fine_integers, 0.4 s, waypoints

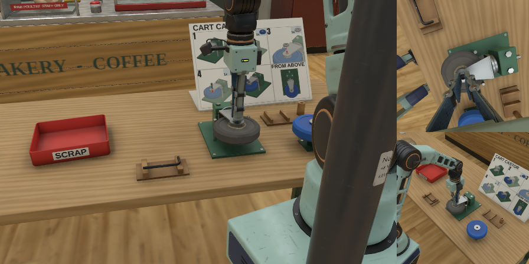R 469 -60 117, 0 0 -100, 97 -25 0, 11. Base. Camera -267 366 509, 81 -35 -47, -40 -92 -1
46889,-6034,11659,24811,19239,-20,1079,0,0,0

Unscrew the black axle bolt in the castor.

46692,-5828,11455,14559,27933,-57,0,-58,-6,-2
